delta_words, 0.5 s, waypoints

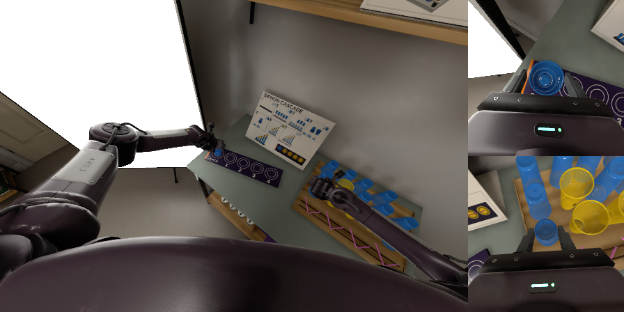R 424 712 304, 47 80 38, 62 0 -78, 47. L -101 707 562, 11 82 56, 98 0 -19, 77. Base. Camera 1562, 0 83 56, 100 0 0

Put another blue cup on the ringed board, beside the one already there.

R down 7 tipaway 0 close 1 L right 0 tipaway 0 B500500500
